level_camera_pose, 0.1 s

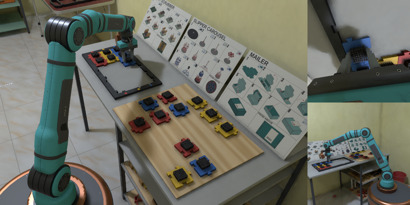R -139 862 1457, 0 100 0, -86 0 -51, 41. Camera 893, 1 63 77, 100 -2 0
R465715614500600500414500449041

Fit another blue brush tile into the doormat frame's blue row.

R465715614500600500414500449058
